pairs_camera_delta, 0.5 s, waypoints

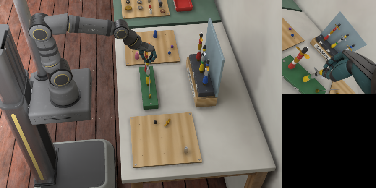R 28 -152 1626, 3 67 74, 100 -7 3, 6, tips 12 31 104, 20 50 106, 5 50 105. Base. Camera 1286, -3 -67 -74

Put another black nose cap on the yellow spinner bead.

position x=-1 y=-1 z=+0 grip=+7 thumb thumb_x=+0 thumb_y=-4 thumb_z=+0 index index_x=+0 index_y=+4 index_z=+0 middle middle_x=+0 middle_y=+3 middle_z=+0 | base forward=+0 left=+0 turn_left=+0.0
